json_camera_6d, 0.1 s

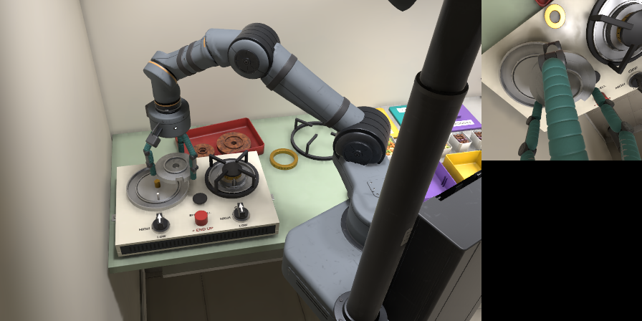R -175 17 1250, 0 75 67, 93 -25 28, 110. Base. Camera 987, 1 -74 -67
{"arm": {"position": [-0.175, 0.017, 1.250], "rotation": [-0.374, -0.618, 0.692, 0.928, -0.249, 0.278], "gripper": 0.110}, "base": [0.000, 0.000, 0.000]}

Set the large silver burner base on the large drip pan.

{"arm": {"position": [-0.217, 0.029, 1.253], "rotation": [-0.298, -0.643, 0.705, 0.954, -0.195, 0.226], "gripper": 0.101}, "base": [0.000, 0.000, 0.000]}
